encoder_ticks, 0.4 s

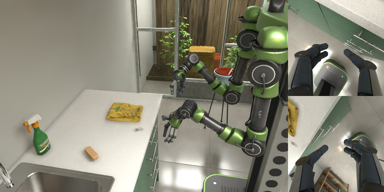R joints 12 0 133 49 -94 140, 475 -179 239, 20 24 -95, -61 -73 -31, 40, tips 0 -29 146, 12 28 147, -12 28 147. L joints -14 -10 125 13 -75 121, 486 148 127, 36 27 -89, 45 -89 -9, 40, tips 0 29 146, 12 -28 146, -12 -28 147. Torso joints 626. Base. Camera 331 1169 994, 22 -84 -50, -97 -23 -5
2182,2043,3564,2602,984,3637,40,0,-29,146,12,28,147,-12,28,147,1894,1938,3465,2198,1198,3419,40,0,29,146,12,-28,146,-12,-28,147,626,0,0,2048

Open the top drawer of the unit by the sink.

2182,2043,3564,2602,984,3637,40,0,-30,146,12,28,147,-12,28,147,1823,1914,3407,2068,1260,3307,40,0,30,146,12,-28,146,-12,-28,147,626,0,0,2048
